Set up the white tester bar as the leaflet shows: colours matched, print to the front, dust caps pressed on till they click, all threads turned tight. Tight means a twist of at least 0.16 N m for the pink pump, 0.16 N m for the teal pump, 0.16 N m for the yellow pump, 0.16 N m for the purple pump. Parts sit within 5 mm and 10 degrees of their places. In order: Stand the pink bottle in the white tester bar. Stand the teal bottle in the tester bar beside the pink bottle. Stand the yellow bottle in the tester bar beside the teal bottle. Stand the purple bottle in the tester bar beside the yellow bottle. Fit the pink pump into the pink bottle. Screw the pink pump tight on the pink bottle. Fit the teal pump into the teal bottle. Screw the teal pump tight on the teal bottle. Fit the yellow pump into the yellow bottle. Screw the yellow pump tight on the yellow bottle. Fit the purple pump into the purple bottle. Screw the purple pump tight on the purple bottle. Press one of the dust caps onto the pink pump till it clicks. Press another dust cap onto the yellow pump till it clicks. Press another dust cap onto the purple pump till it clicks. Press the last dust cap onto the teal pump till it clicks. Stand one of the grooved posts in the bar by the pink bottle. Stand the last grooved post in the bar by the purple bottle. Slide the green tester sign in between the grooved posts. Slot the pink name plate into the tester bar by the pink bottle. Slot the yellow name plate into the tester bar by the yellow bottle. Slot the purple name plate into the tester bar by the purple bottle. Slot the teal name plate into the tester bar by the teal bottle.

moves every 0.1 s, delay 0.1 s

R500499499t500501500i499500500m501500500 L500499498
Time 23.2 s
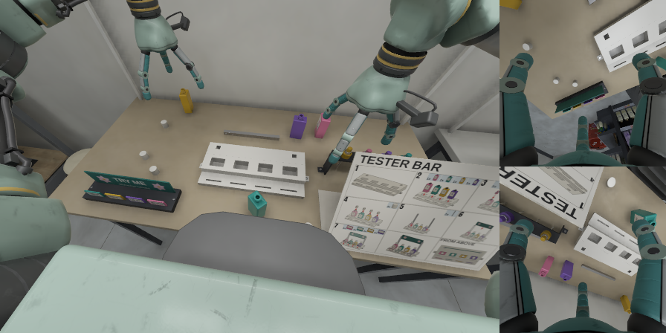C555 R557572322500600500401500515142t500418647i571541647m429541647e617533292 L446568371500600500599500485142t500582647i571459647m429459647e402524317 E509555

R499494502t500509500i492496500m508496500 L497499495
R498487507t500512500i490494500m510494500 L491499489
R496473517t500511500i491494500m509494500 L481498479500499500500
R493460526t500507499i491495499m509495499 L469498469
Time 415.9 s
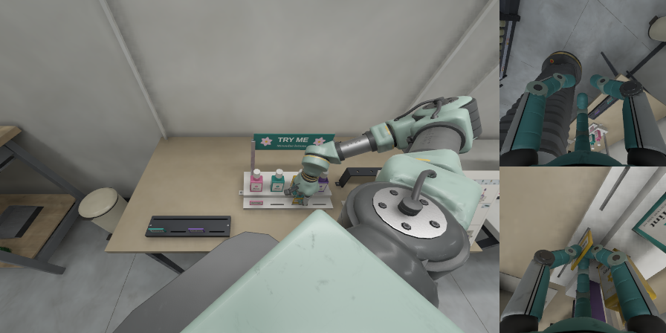C550 R553659343501600499500501600000t500490646i505504645m495504646e607557330 L363574219500600499410501544026t500521647i518490646m482489646e376542156 E462549

R501506498
R501506499
R501507499
R500507500
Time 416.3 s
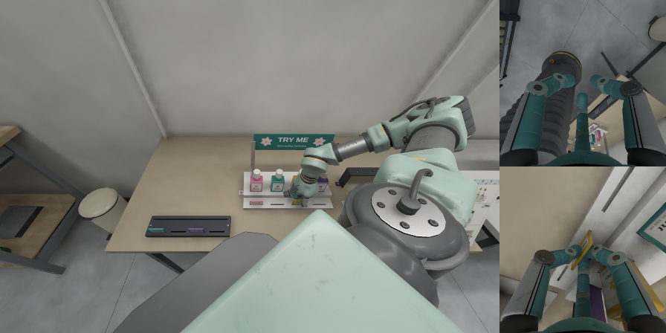C550 R553661342501600498500502600000t500490646i505504645m495504646e606558331 L363574219500600499410501544026t500521647i518490646m482489646e376542156 E462549

R500505499
R500502499
Ri477485481
hold
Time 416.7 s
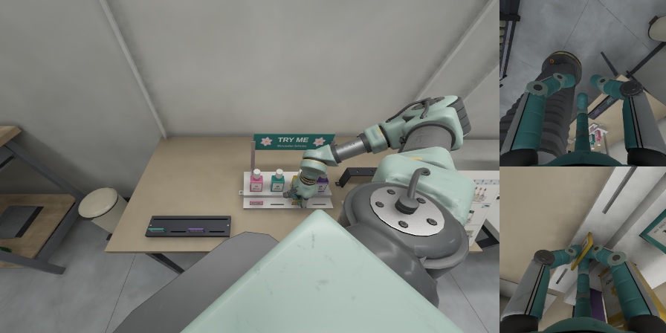C550 R553663342501600498500502600000t500490646i505504645m495504646e605558332 L363574219500600499410501544026t500521647i518490646m482489646e376542156 E462549

hold
R501501500t500511495i487492492m513492492
Rt500500501i499500500m501500500
Rt500498500i501501500m499501500
Rt500498499i502501499m498501499
Rt500497499i503501499m497501499
Rt500494500i506503500m493503500
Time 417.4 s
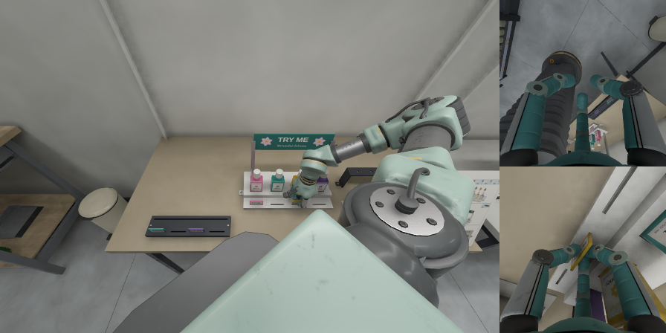C550 R553664342501600498500502600005t500487646i507506646m493506646e604558333 L363574219500600499410501544026t500521647i518490646m482489646e376542156 E462549

Rt500494500i507503501m493503501
Rt500497500m494502501
hold
hold
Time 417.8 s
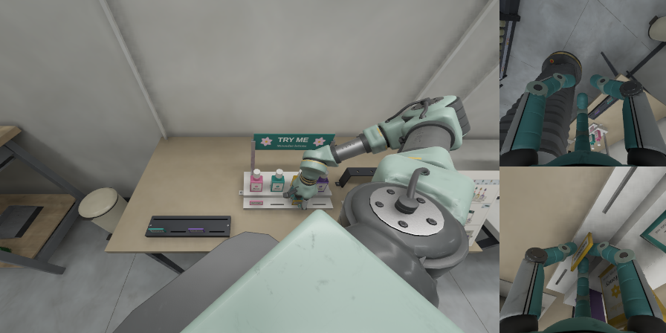C550 R553664342501600498500502600018t500481646i514509646m486509647e604558333 L363574219500600499410501544026t500521647i518490646m482489646e376542156 E462549

Ri501500500
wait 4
R500499499
hold
hold
R500493499t500498500i502501500m498501500
R500485498
